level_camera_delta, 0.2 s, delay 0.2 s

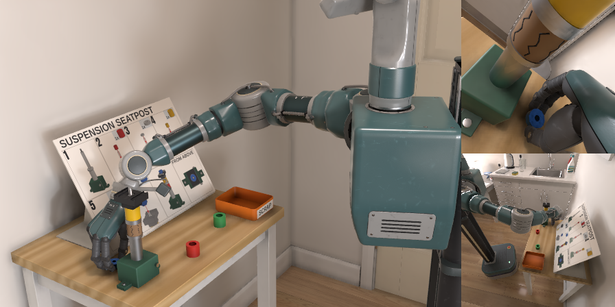R -284 694 1148, -1 100 2, -57 1 -82, 22, tips 15 27 124, 24 63 125, 6 64 125, -11 43 56, -22 41 51. Base. Camera 1469, -1 36 93, 100 3 0

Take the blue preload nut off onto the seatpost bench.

R501503501500500499513t500493500i500508500m500509500r500499501l501499501
